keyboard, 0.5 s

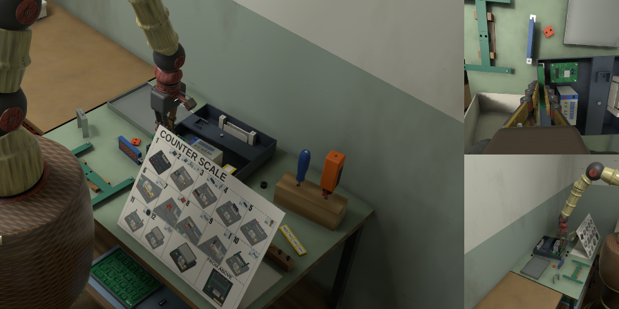R -87 1246 1470, 0 100 0, 61 0 79, 11. Base. Camera 1367, 5 66 75, 100 -8 0

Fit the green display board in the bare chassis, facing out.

> a1 f14 k1 l2 x4
